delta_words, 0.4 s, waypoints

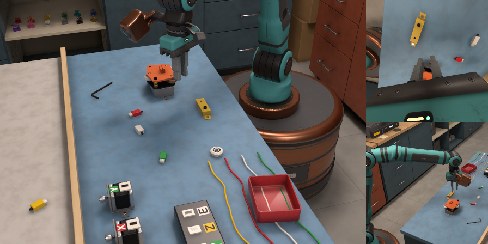R -21 595 1100, 0 100 -1, -62 0 -78, 19. Camera 698, -1 57 82, 100 2 0

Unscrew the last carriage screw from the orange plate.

R left 63 down 5 away 44 tipaway 1 cw 59
